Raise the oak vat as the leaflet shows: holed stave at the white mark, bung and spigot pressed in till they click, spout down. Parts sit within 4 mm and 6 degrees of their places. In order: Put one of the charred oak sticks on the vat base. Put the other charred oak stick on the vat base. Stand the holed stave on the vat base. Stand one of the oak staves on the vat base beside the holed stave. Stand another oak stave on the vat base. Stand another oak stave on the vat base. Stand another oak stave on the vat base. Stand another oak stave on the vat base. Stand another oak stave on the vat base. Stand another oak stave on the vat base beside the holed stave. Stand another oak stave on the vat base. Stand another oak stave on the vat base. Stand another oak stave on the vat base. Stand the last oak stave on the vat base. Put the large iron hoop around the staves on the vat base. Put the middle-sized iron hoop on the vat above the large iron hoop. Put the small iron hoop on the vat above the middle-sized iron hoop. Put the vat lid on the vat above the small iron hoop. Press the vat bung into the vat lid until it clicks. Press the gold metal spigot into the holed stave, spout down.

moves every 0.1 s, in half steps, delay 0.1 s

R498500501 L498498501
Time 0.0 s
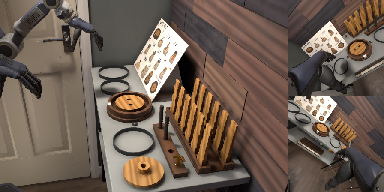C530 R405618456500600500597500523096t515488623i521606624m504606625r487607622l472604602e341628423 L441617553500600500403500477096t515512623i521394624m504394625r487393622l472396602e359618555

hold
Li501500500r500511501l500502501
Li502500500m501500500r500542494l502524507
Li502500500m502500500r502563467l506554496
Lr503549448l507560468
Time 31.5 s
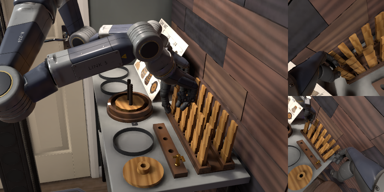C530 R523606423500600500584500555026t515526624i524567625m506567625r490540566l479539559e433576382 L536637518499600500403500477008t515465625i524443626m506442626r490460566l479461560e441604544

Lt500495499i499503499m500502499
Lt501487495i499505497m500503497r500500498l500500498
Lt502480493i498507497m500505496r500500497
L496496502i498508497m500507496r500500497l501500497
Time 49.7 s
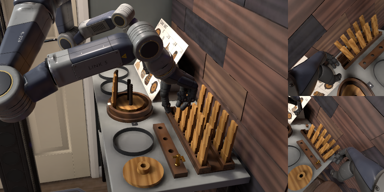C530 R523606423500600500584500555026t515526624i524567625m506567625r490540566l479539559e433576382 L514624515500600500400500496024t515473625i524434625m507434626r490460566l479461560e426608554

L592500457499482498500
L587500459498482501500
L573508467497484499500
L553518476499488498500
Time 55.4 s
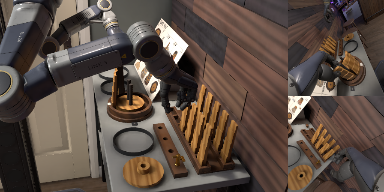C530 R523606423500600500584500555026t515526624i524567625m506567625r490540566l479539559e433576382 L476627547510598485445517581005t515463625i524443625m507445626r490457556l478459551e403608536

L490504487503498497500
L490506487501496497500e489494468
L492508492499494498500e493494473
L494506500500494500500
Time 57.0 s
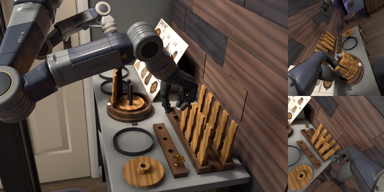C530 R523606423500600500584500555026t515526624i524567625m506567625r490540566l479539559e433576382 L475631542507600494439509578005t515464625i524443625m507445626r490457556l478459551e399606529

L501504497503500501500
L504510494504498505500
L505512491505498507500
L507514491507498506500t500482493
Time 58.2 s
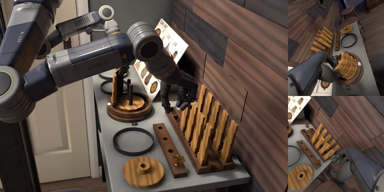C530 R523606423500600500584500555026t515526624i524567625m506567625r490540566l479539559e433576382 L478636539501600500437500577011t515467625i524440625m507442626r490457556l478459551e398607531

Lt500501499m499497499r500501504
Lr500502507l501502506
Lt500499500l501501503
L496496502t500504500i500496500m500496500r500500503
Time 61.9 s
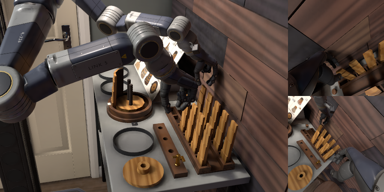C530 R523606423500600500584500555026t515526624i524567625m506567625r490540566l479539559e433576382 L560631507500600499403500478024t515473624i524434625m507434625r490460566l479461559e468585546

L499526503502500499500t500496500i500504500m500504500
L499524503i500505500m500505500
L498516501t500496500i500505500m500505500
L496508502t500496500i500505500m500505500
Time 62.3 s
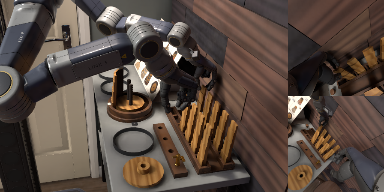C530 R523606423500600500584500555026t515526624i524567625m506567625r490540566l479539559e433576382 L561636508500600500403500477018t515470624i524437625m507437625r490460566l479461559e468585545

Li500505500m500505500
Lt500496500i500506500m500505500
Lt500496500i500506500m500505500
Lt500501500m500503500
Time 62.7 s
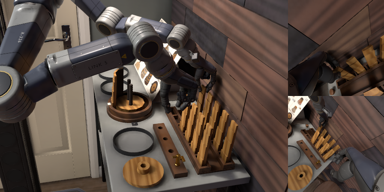C530 R523606423500600500584500555026t515526624i524567625m506567625r490540566l479539559e433576382 L560637508500600500403500477008t515466624i524443626m507443626r490460566l479461559e468586545

Lt500494498i499503498m499503498r500500499
Lt501486495i498505497m499505497r500500497l500500498
L496498502t502480493i498506497m499506496
L496486502t502482494r500500497l501500497
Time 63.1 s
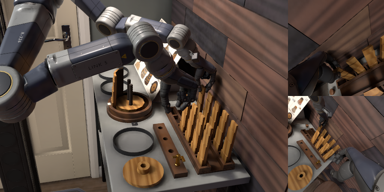C530 R523606423500600500584500555026t515526624i524567625m506567625r490540566l479539559e433576382 L560637508500600500403500477006t515466624i524445625m506445625r490460565l479461559e468586545

L497472503i498508497m500507496r500500497
L495452504t502484495r500500497l501499498
L491442504500504500500r500500497l500500498
L477452512500514500500
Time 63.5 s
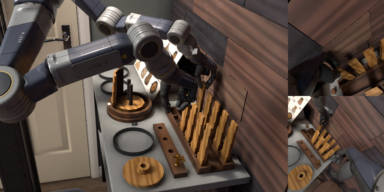C530 R523606423500600500584500555026t515526624i524567625m506567625r490540566l479539559e433576382 L560632508500600500403500477005t515464624i524445625m507445625r490460561l479460556e468585546

L459472522501526502500r500499497l500500498
L448488526501534502500
L446494527500536500500e457532547
L446498525500536500500t502484494r499499498l500499498
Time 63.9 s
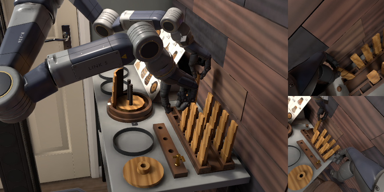C530 R523606423500600500584500555026t515526624i524567625m506567625r490540566l479539559e433576382 L553625512500600501400500495005t515464624i524445625m507445625r490459558l479460553e462590553

L446500525498536501500
L446500525498536501500
L446498527500536500500r500498499l500499499
L444498528501536502500
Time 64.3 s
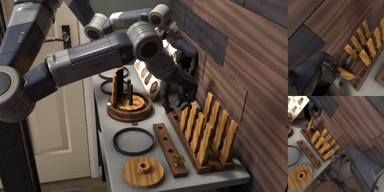C530 R523606423500600500584500555026t515526624i524567625m506567625r490540566l479539559e433576382 L541625517500600500402500522005t515464624i524445625m507444625r490458556l478459551e451597561

L444498528501536502500
L446498527500536500500
L444500528500536500500
L444500528501536502500
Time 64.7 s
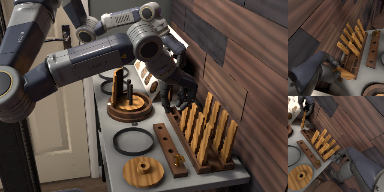C530 R523606423500600500584500555026t515526624i524567625m506567625r490540566l479539559e433576382 L530624523500600500412500548005t515464624i524445625m507444625r490457556l478458551e441601565

L444500528501536502500
L444500528501536502500
L444498528501536502500
L444498528500536500500
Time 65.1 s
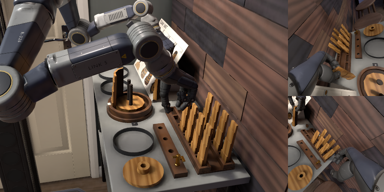C530 R523606423500600500584500555026t515526624i524567625m506567625r490540566l479539559e433576382 L518624528500600501429500570005t515464624i524445625m507444625r490457556l478458551e433604566

L444500528500536500500
L444500526501536502500
L444500528499536503500e483500511
L445502534496536502500
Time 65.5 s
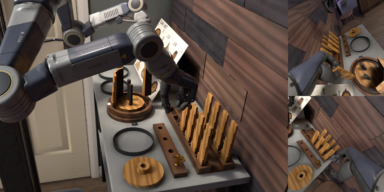C530 R523606423500600500584500555026t515526624i524567625m506567625r490540566l479539559e433576382 L506624534501600500451500587005t515464624i524445625m507444625r490457556l478458551e427606566

L445502540494536500500
L448504546488534498500
L451508549484530498500
L460508543484524498500
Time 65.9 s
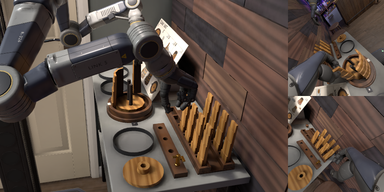C530 R523606423500600500584500555026t515526624i524567625m506567625r490540566l479539559e433576382 L494625542502600494476506597005t515464624i524445625m507444625r490457556l478458551e422606567

L469506535488518498500
L478504525494512500500
L485502517496508502500
L491500510498504501500
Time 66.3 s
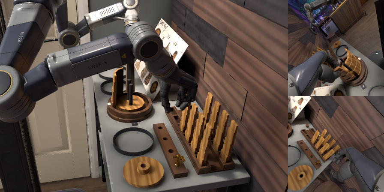C530 R523606424500600500584500555026t515526624i524567625m506567625r490540566l479539559e433576382 L487626549502599485490516598005t515464624i524445625m507444625r490457556l478458551e419607567

L495500504498502501500
L496500502
hold
hold
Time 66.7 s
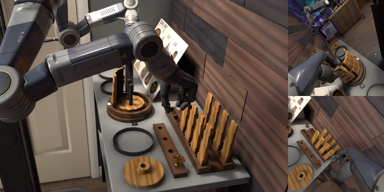C530 R523606423500600500584500555026t515526624i524567625m506567625r490540566l479539559e433576382 L486626550501599483493517598005t515464624i524445625m507444625r490457556l478458551e419606567

L491502495500490500500
L485506491498482501500
L486508493498484501500
L490508496500490500500
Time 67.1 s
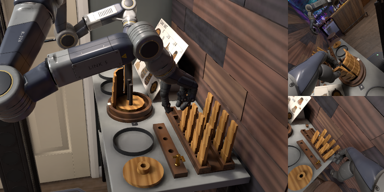C530 R523606424500600500584500555026t515526624i524567625m506567625r490540566l479539559e433576382 L485627549502598483486517597005t515464624i524445625m507444625r490457556l478458551e417608564

L492506501500494500500
L493504505500496500500
L495504509500496500500
L495504509
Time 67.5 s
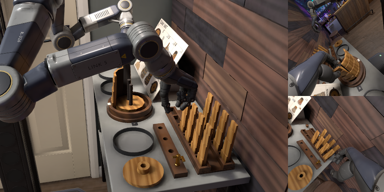C530 R523606423500600500584500555026t515526624i524567625m506567625r490540566l479539559e433576382 L484629549503598483480517596005t515464624i524445625m507444625r490457556l478458551e414609560

L492504508500498500500
L493504505503498501500
L500506489510498502500
L504506472516500502500
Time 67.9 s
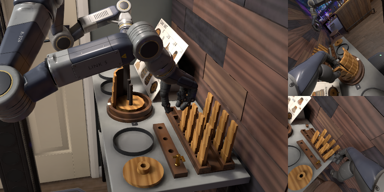C530 R523606423500600500584500555026t515526624i524567625m506567625r490540566l479539559e433576382 L483630550503599483478517596005t515464624i524445625m507444625r490457556l478458551e414609558

L501504478512500502500
hold
L498498501
hold
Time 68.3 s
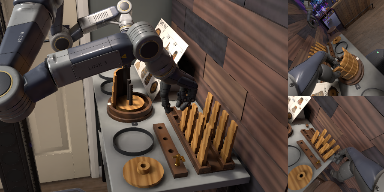C530 R523606423500600500584500555026t515526624i524567625m506567625r490540566l479539559e433576382 L484631546501600491478509597005t515464624i524445625m507444625r490457556l478458551e413609557

hold
L497504497502500499500
L499510492504498500500
L499512487510498502500
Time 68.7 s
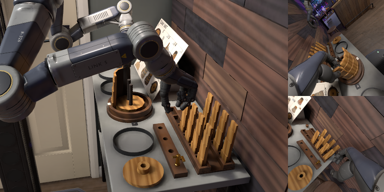C530 R523606424500600500584500555026t515526624i524567625m506567625r490540566l479539559e433576382 L484631546501600492478508597005t515464624i524445625m507444625r490457556l478458551e413609557

L501514487510498502500
L499514487507498501500
L499510492507498501500t501488496i499506498m499505498
L498504496t500496499i500502499m500502499
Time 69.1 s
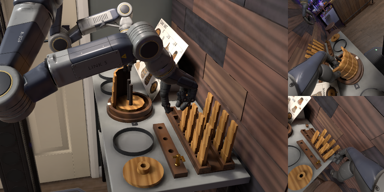C530 R523606423500600500584500555026t515526624i524567625m506567625r490540566l479539559e433576382 L484635544500600498476502597005t515464624i524445625m507444625r490457556l478458551e412609555

Lt500501500i500499500m500499500
Lt500502500i500498500m500498500
Lt500503500i500497500m500497500
Li500497500m500497500
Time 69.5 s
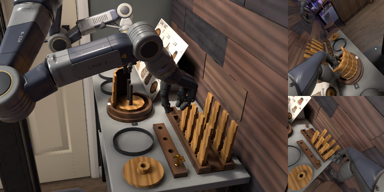C530 R523606423500600500584500555026t515526624i524567625m506567625r490540566l479539559e433576382 L484635543499600500475500597009t515466624i524443626m507443625r490457556l478458551e412609554

Li500496500m500497500r500501501l500501501
Lr500501502
L498498501t500503500i500495500m500496500r500502506l501502505
L498488501t500504500i500495500m500495500r500501504l501501504
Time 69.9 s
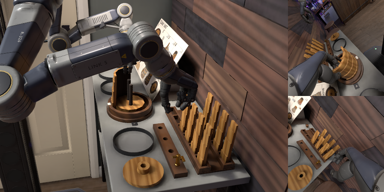C530 R523606423500600500584500555026t515526624i524567625m506567625r490540566l479539559e433576382 L484635543499600500475500597014t515468624i524439625m507439625r490458557l478459551e412609554

L498474501r500501506
L500454500r500501505l500500502
L504442494500494500500m500499500r500502503
L518454481500484500500r500500502l500500502
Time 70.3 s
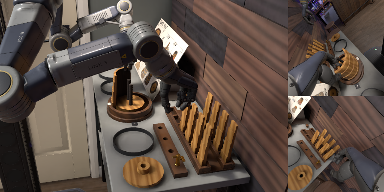C530 R523606423500600500584500555026t515526624i524567625m506567625r490540566l479539559e433576382 L484629543499600500475500597023t514472624i524434625m507434625r490459564l478460556e414609557

L533474466498472501500r500500501
L541490459498466501500l500500502
L545498457499464498500
L546500454499464498500
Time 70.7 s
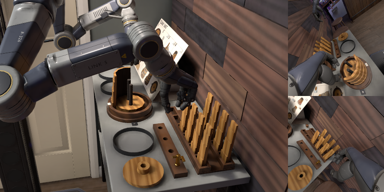C530 R523606423500600500584500555026t515526624i524567625m506567625r490540566l479539559e433576382 L491623536499600500458500591023t514472624i524434625m507434625r490460566l478460558e418608560

L546500454499462498500l501500501
L547502456501462497500
L546502454499462498500e527494512
L546502454499462498500e534492514
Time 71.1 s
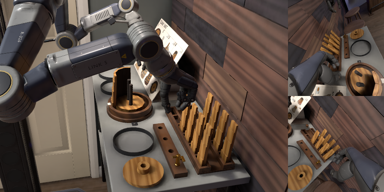C530 R523606423500600500584500555026t515526624i524567625m506567625r490540566l479539559e433576382 L502623526499600500434500575023t514472624i524434625m507434625r490460566l479461559e421608561

L547502456499462498500e539492505
L547500456500464500500
L547500456502462499500
L547502456501462497500
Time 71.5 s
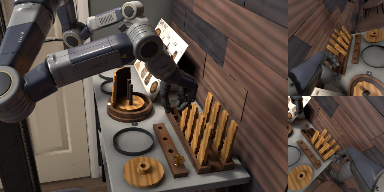C530 R523606423500600500584500555026t515526624i524567625m506567625r490540566l479539559e433576381 L513623516499600500416499554023t514472624i524434625m507434625r490460566l479461559e431606563

L544502455499462498500
L544500455499462498500
L547500456499464498500
L547500456499464498500
